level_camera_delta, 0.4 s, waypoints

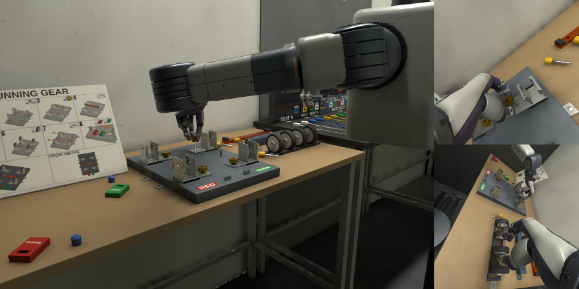R 354 173 1202, 0 100 0, -95 0 -33, 36, tips 15 21 124, 24 73 125, 6 72 125, -10 40 66, -22 39 60. L -84 260 1100, 0 100 0, 62 0 -79, 20, tips 15 -30 124, 24 -64 125, 6 -64 125, -10 -42 56, -22 -42 51. Base. Camera 1164, -1 25 97, 100 2 0

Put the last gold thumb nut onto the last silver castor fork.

R501500500500500500501t500500500i501500500r500500500l501500499 L501510500500500500485t502483495i498509498m500508497r500500500l500500500 B500500500
